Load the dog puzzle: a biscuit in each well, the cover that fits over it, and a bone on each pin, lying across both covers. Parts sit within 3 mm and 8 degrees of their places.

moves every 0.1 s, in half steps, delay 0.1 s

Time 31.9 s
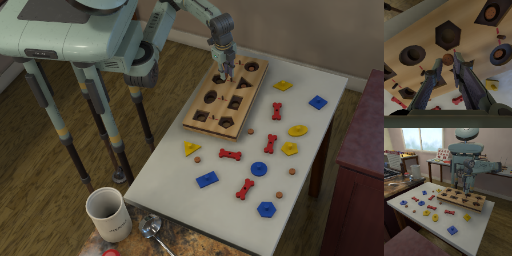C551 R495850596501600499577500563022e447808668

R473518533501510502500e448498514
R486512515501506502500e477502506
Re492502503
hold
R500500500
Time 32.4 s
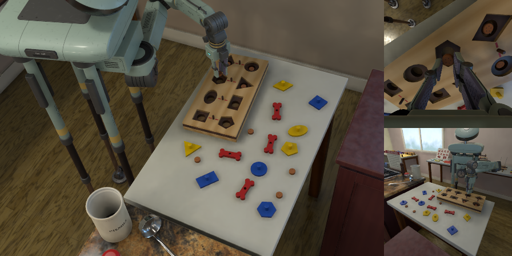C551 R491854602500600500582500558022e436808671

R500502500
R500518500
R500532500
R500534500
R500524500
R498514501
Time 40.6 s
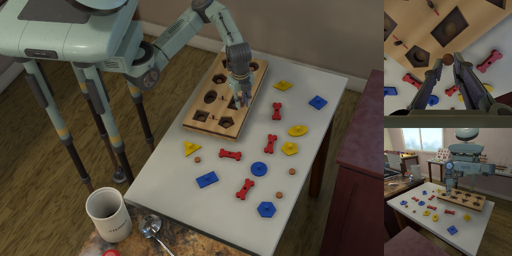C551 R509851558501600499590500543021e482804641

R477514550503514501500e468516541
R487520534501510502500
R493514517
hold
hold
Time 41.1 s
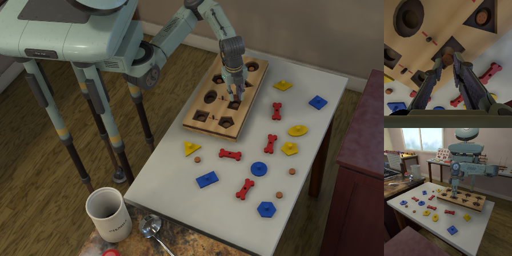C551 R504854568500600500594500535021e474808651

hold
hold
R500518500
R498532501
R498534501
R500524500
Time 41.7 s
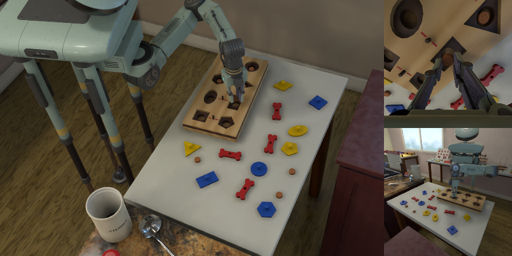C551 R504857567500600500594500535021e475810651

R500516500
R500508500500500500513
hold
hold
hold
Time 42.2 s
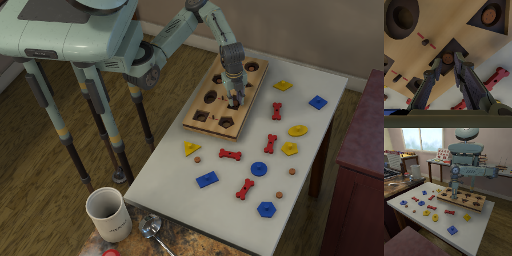C551 R504861567500600500594500535028e475812652

hold
hold
R501498504508488497500
R505494507514474497500e502458482
R505492509518468498500
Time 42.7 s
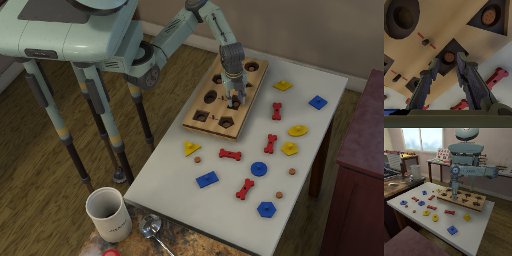C551 R504860568501600502592499538035e475811651

R505492507518466498500
R503496508518466496500
R503496508518468496500
R503496508520468497500
R504496505518468498500
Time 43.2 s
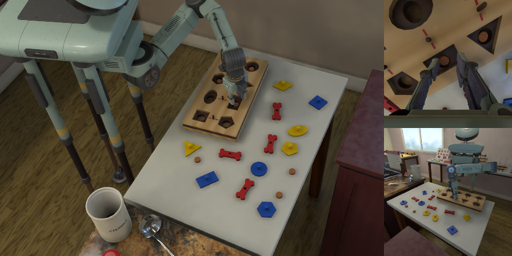C551 R505859570500598518577488563035e477800644

R504498505518466496500e509466465
R504500505518466496500
R504500505518468496500
R503502503518468496500e521496469
R503502503518468498500e527512474
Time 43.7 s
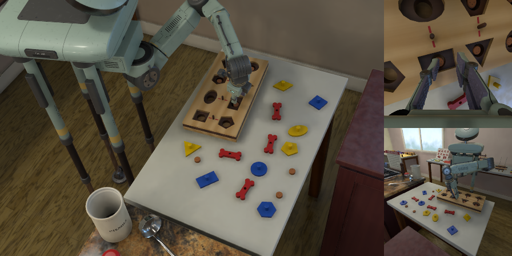C551 R506858571495594534554474580035e480792636

R503504503518468498500
R505504502518466496500
R504506501518470496500
R503510501512482498500
R500514500
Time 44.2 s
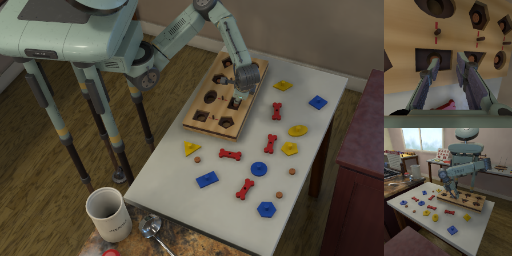C551 R507859572486588546529459587035e485792628

R500510500
R498504501
R496502499
R493502498
hold
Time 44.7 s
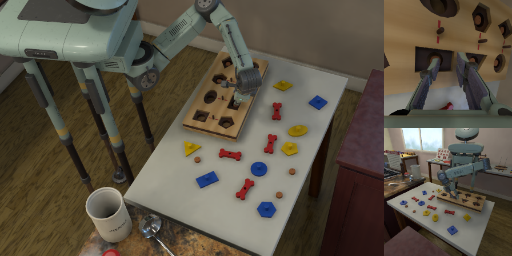C551 R507861572485587547526457587034e486793627

R497496499
R500478500
R501460502
R507456508
R514462516
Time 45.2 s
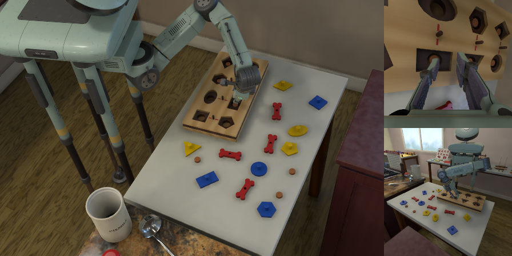C551 R506857572485587547526457587035e485791627

R513478512
hold
R500500500
hold
R500498500
R502484493496500499500
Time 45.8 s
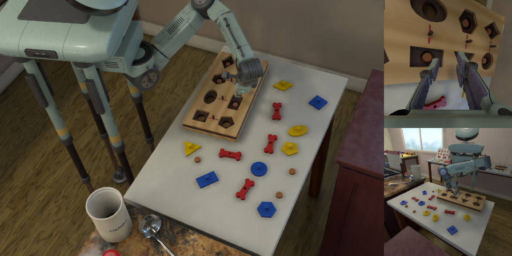C551 R508852574485587547526457587035e483790628

R505470483489504500500
R510474461487512505500e507496485
R514486438486522507508e524506464
R518498419486530509500e538518451
R522504410485534512500e543526441
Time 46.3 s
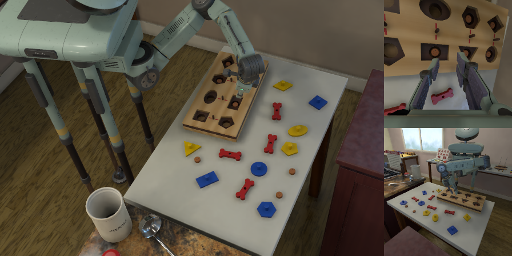C551 R510847566486590541534466587036e485789625

R523506409484534510500e540524437
R523508409484534510500
R523508409486534509500
R523512407486536507500
R523512407485536505500e524524435
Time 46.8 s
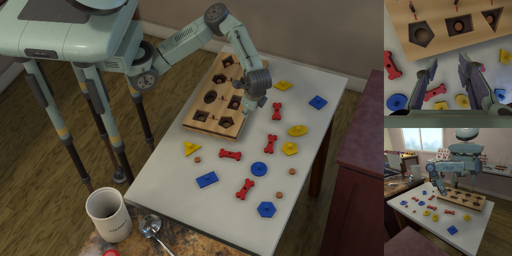C551 R516848542488594533563481576043e496797608

R523512407485536505500e521522431
R523512407485536505500e517522428
R525514407485536505500e514524430
R523514409485536505500e509522429
R523514407486538503500
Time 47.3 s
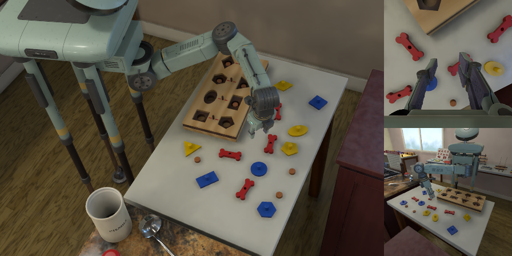C551 R522852518492597524585494553043e501803589

R523516407485538501500
R525516407485538501500
R525516407485536501500e493516424
R524518405487538500500
R525518407487538498500
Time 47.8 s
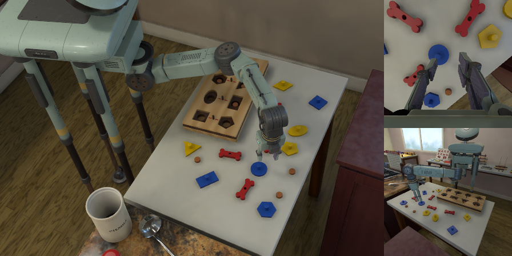C551 R528856494494599514597502522043e501809569

R523520409487538498500
R522520418489532498500
R519520426488530496500
R516520443488522496500
R513518459488516496500
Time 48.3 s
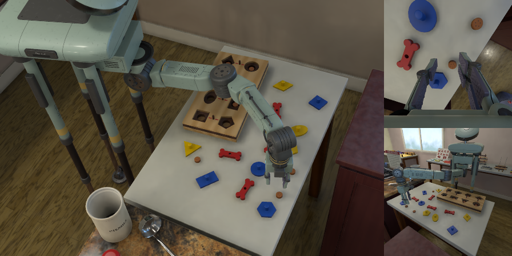C551 R534861470498600504599502488043e494816546

R507510478492508496500
hold
hold
R503500501
R502504499
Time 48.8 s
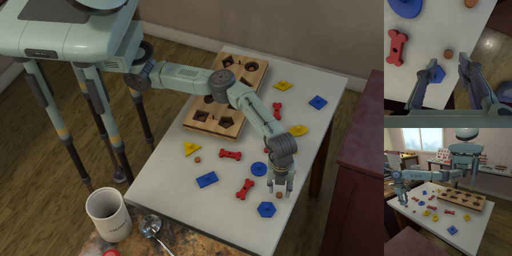C551 R535863466500600500599500483043e494817545

R500520500e503502508
R500536500
R501536502
R500526500500500500475
R500514500
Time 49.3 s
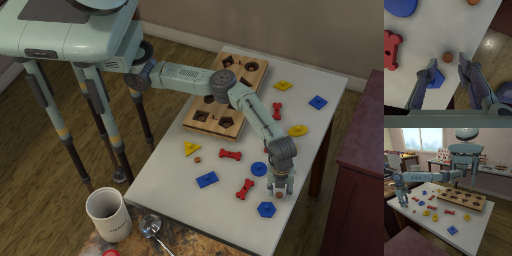C551 R535869466500600500599500484043e495819546

hold
R500502500
hold
hold
hold
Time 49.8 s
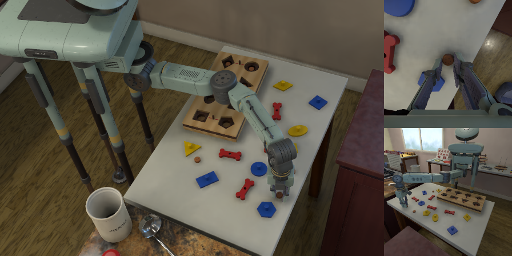C551 R535871466500600500599500484022e495820546

R500500500500500500494
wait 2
R497482503
R493466511
R482458534
R470466559e528474586
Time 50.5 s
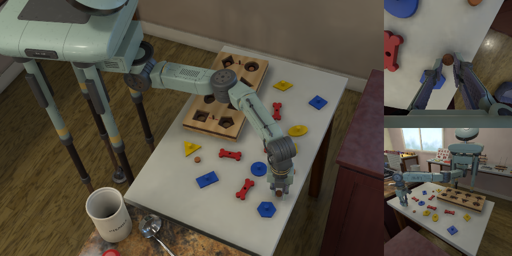C551 R534867467500600500599500483021e495818548

R460468580
R453472589
R451476591
R450480594e512486606
R450480594e504484602
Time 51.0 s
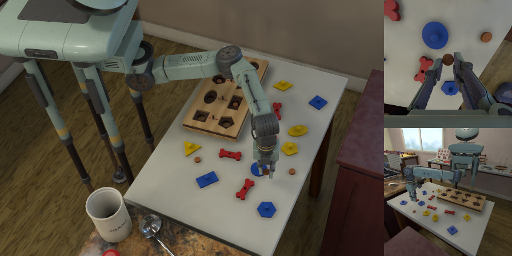C551 R524859486501600500599499483021e502813573

R450482594e498484596
R450484594e493488596
R448484594e489492595
R450486594e484494593
R450488594e478496590
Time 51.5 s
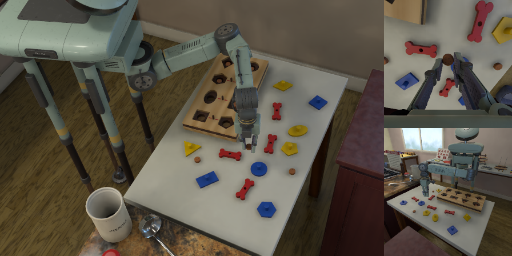C551 R511855511501600499599499484021e502809600

R450490594e475500591
R450492594e470500589
R455496583
R460500573
R469504557
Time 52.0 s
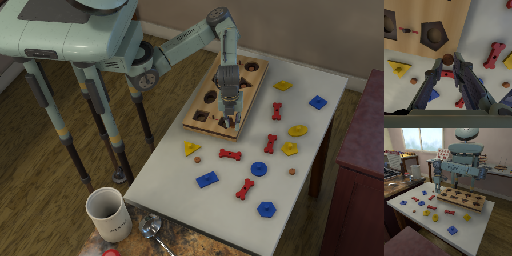C551 R498852534501600500599499484021e495809623

R480508539
R490508520
hold
hold
hold
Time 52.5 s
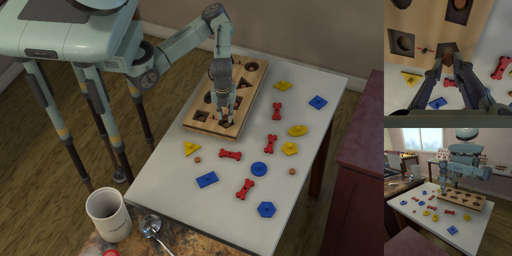C551 R494854543500600500599500484021e491811632

hold
R498516501
R498532501
R501534502
R500526500e499508504
R500514500
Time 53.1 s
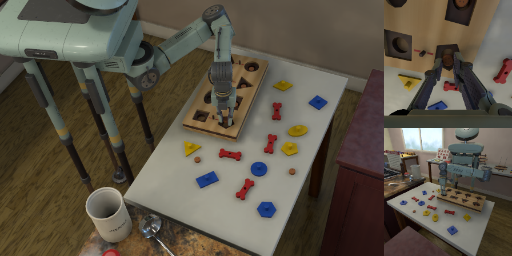C551 R494859544500600500599500484021e491814632

R500506500500500500513
hold
hold
hold
hold
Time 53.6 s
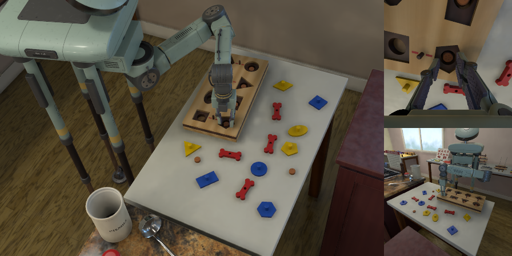C551 R493861544500600500599500484035e491814632

hold
R505482496
R511468490
R528470471
R549482451500500500508
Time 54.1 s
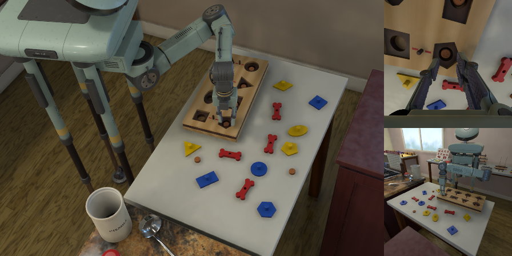C551 R495856542500600500599500484035e492813631

R566490435e529488437
R573498430e528490429
R578500426e528494422
R575504425e525502421
R575506425e522504418
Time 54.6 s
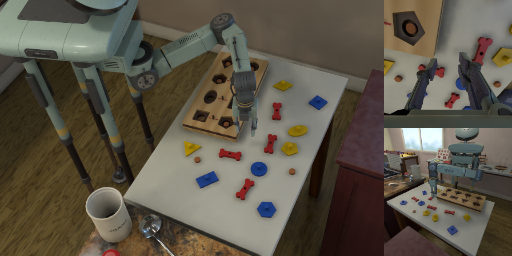C551 R513855525499600501599501484043e499811614

R577510424e519506415
R576512427e514508419
R578514426e511506409
R576516427
R574516427
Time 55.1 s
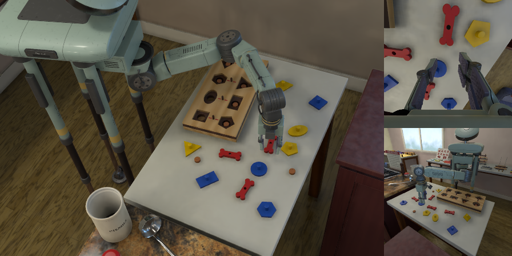C551 R533857505499600501599501484043e503812591

R566518435
R557520444
R544520457
R532520470
R518514485
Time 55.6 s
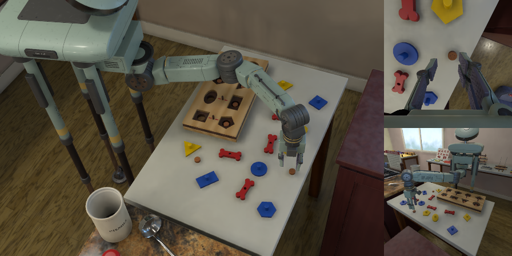C551 R547862490499600500599501484043e502816567

R507506495
hold
hold
R500520500e502500506
R502538499
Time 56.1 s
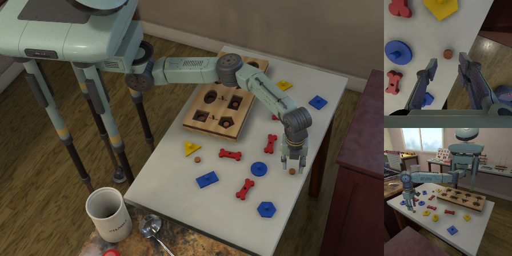C551 R549863489500600500599500484043e502817565

R500538500
R500526500500500500475
R500514500
R500506500
R500502500
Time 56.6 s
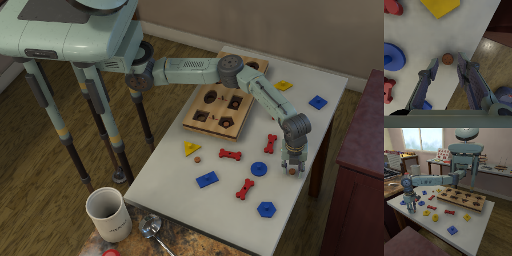C551 R549871489500600500599500484035e502820566

hold
hold
hold
R500500500500500500494
hold
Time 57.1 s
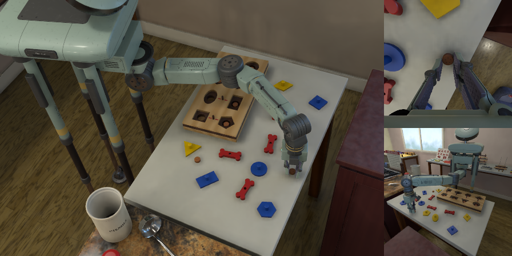C551 R549871489500600500599500484022e502820566

hold
R498482505
R491466512
R475462532
R457470553
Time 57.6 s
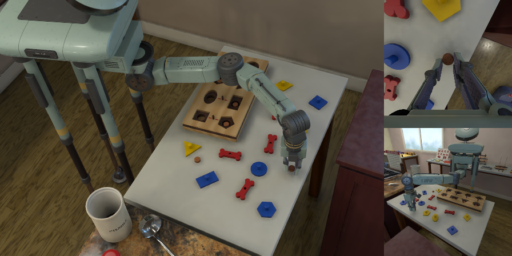C551 R548866491500600500599500484021e502818567

R446474570e507480599
R438476579e501480606
R434478584e496486605
R432482585e491488601
R432484585
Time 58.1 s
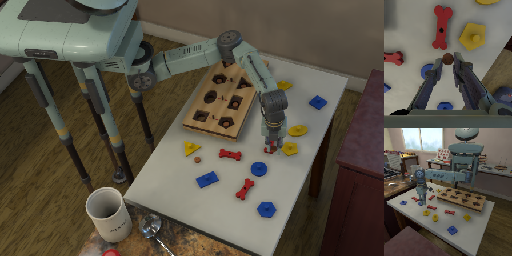C551 R533860510501600500599499484021e504814592

R434484584
R432484585
R433488583e472496588
R432488585e464492591
R433488583e462496585
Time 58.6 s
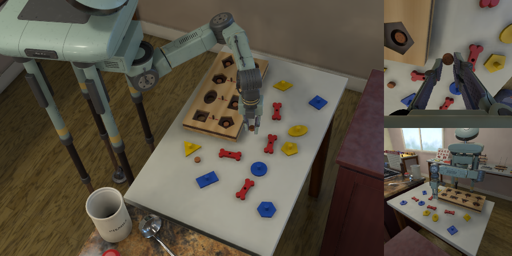C551 R515856532501600500599499484021e498812617

R434488584e458502585
R432490585e444484587
R432490585e431470588
R432492585e428480584
R432492585e429504582
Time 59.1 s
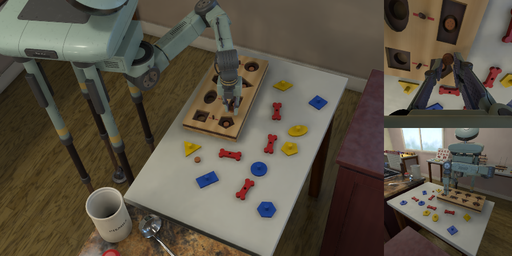C551 R498853554501600500599499484021e485809640

R435496582e429516576
R442498575e424508569
R447500567e415490561
R460504550e430490543
R472508535e454504531
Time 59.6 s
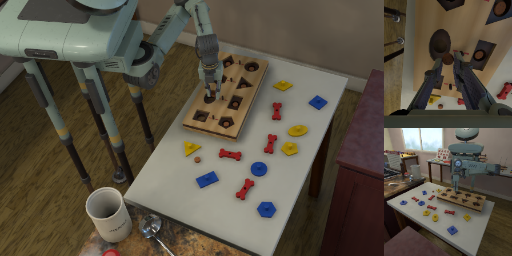C551 R482853574501600500599499484021e464809659

R485506518
hold
hold
hold
hold
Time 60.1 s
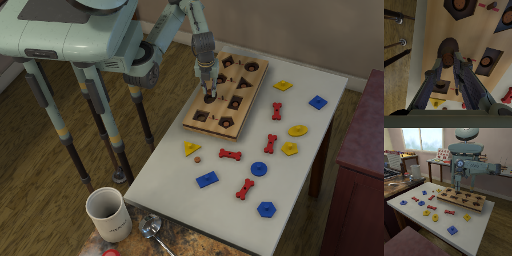C551 R480854577500600500599500484021e458810663

R500518500
R500534500
R500534500
R500524500
R500514500
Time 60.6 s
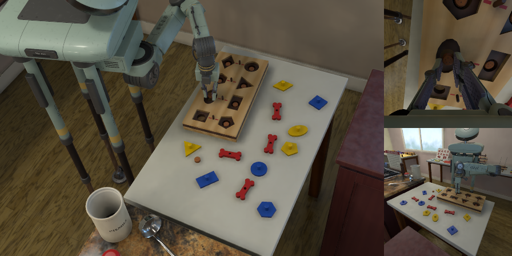C551 R480859577500600500599500484021e459812664

R500506500500500500513
hold
hold
hold
hold
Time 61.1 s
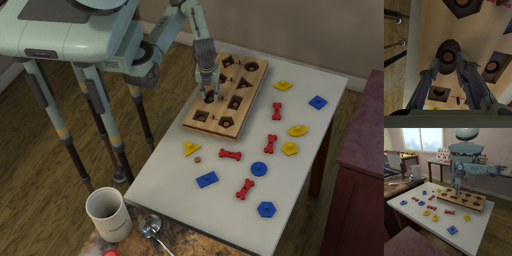C551 R480861577500600500599500484035e459813664

hold
R499484496
R498468488e506476492
R492464465e523458475
R487472439500500500508e546450454
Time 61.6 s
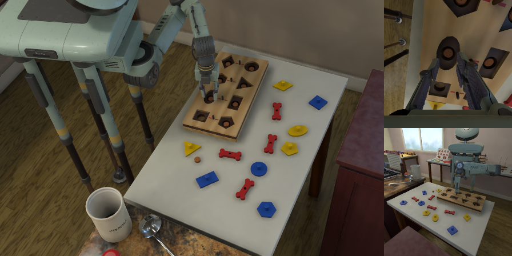C551 R479856575500600500599500484035e459811663

R482480417e564448435
R480486407e567448424
R479492404e578468414
R478496402e587492404
R480500401e590512394
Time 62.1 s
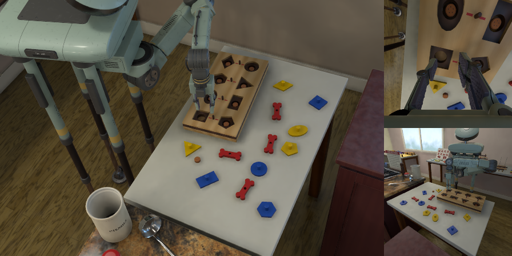C551 R474852550500600501599500484043e481798639

R479502404e573506394
R479506404e564508391
R478510402e556512387
R479516404
R480522405
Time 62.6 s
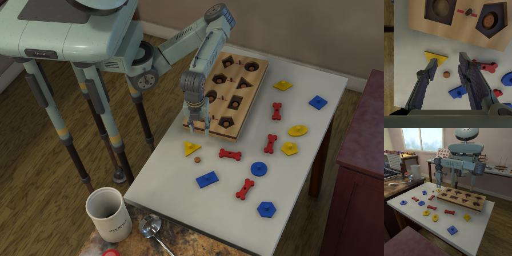C551 R469854527500600501599500484043e495800615

R484528417497500499500e528522405
R486532431e526536423
R491536455e516530450
R495534474e508518474
R499520492e504512492
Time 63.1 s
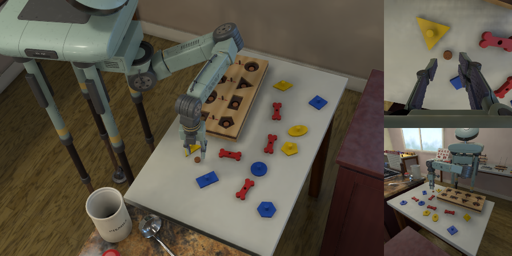C551 R465861509500600501599500484043e501804592

hold
hold
R498500501
R498504501
R500520500
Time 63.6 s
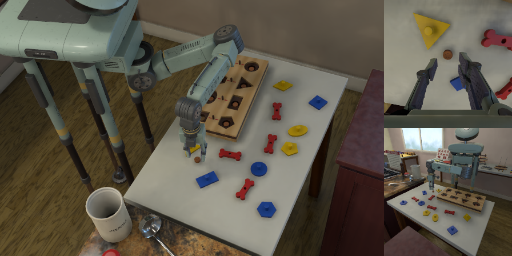C551 R465863509500600500599500484043e502806591

R500536500
R499536498
R500526500500500500475
R502514499
R500506500
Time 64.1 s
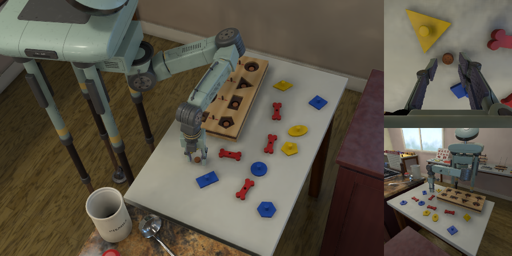C551 R465870509500600500599500484043e503809590

hold
hold
R500500500
hold
hold
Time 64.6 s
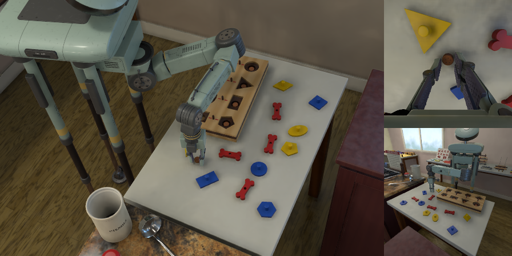C551 R465871509500600500599500484023e503810590

hold
R501480504
R502462512500502500494e495482517
R504452537500504500500e491478541
R505452564500506500500e488486570
